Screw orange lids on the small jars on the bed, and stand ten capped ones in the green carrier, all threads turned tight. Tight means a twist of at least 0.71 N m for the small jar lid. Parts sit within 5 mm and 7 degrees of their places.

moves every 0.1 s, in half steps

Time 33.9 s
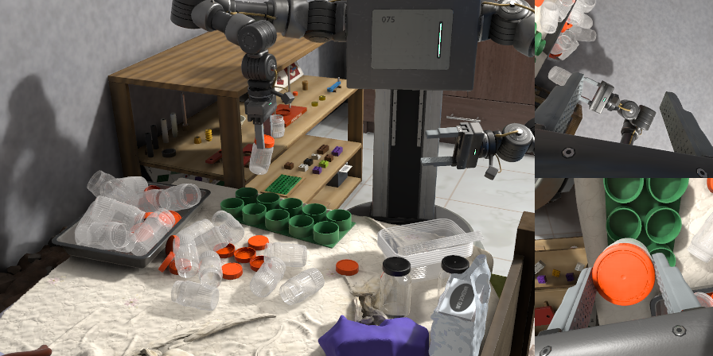C525 R491674677503600499468500405055e444586712 L588658622400500494502404471075e716638639

R503508501494500476500
R502524499494500474500
R502544499494500476500
R500568500496500484500
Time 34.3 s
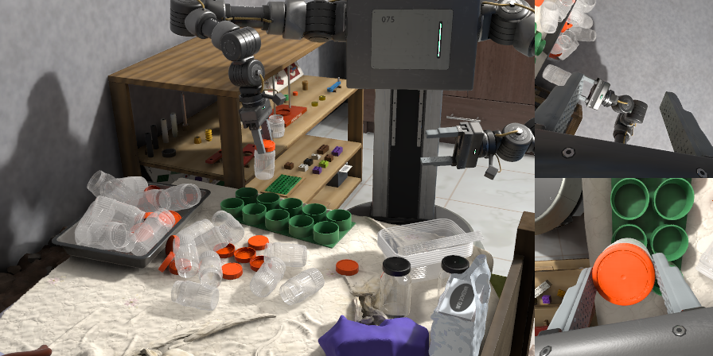C525 R491679677520598496468502405055e440595724 L588658622400500494502404471075e716638639

R500584500496500493500e493552508
R500588500
R500580500
R500562500
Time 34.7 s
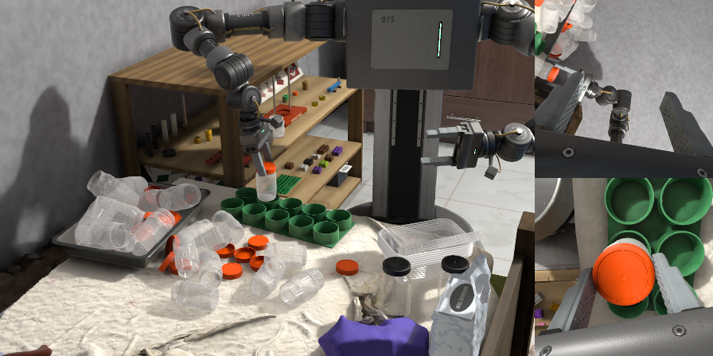C525 R491697676523597494468502405055e440603723 L588658622400500494502404471075e716638639

R500544500e502526495 Le500500500
R500526500
R500514500500502500510
R500508500500500500509
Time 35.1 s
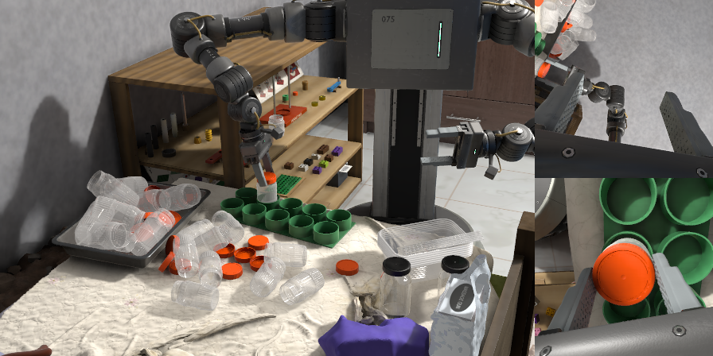C525 R491703677523597494468502405055e440607722 L588658622400500494502404471075e716638639

R500506500500500500500
hold
hold
hold
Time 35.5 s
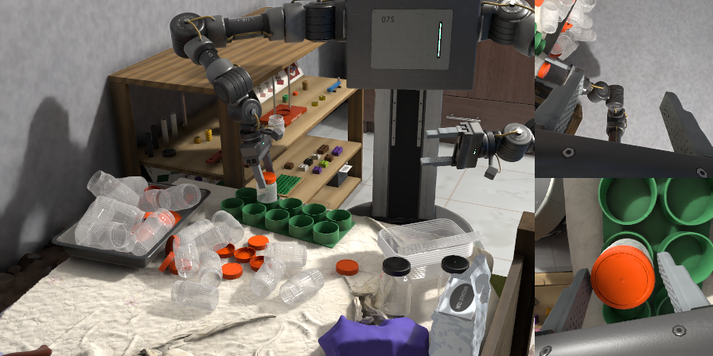C525 R491704676523597494468502405064e440607722 L588658622400500494502404471075e716638639

R500500500
hold
hold
R500488500
R501474497500502500503
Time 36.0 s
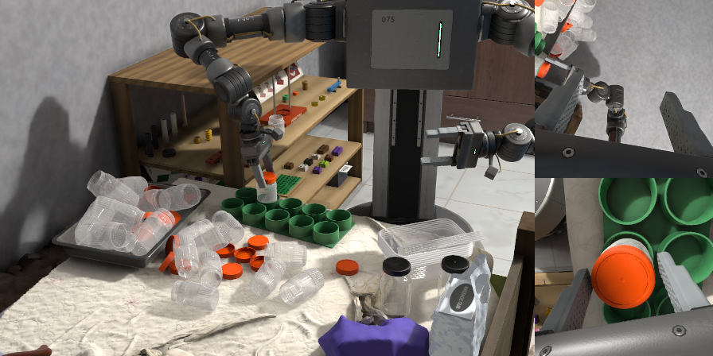C525 R491703676523597494468502405064e440607722 L588658622400500494502404471075e716638639

R503464485500506500500
R505460470500512500500
R509464444500522500500
R514474426500530500500
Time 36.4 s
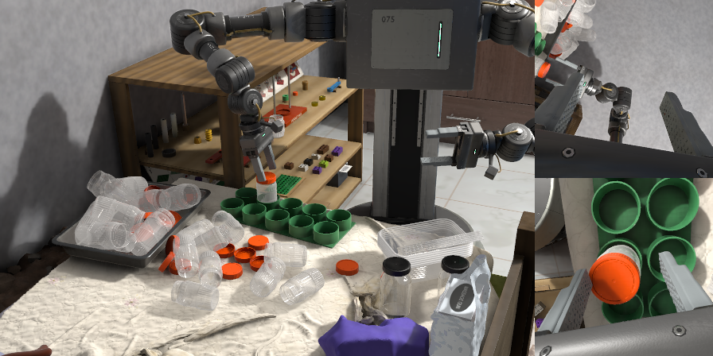C525 R492695670523597492460502409067e441604719 L588658622400500494502404471075e716638639

R516486409498534501500
R517496401498538501500
R516500400498540501500e527492417
R516498400497540499500e528488423
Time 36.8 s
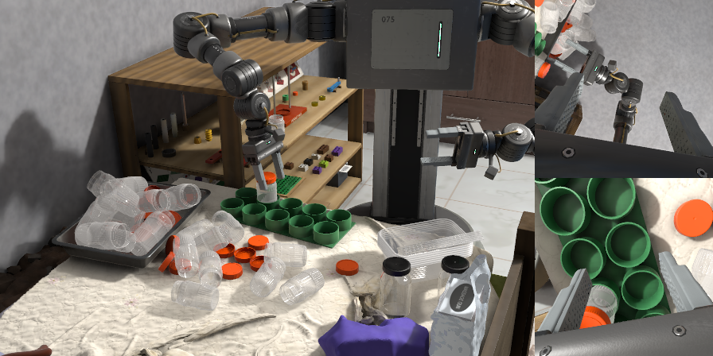C525 R496694650519597486437501423067e445603702 L588658622400500494502404471075e716638639

R517498397495540498500
R518498399495540498500
R516500400496540497500
R517498397496540497500
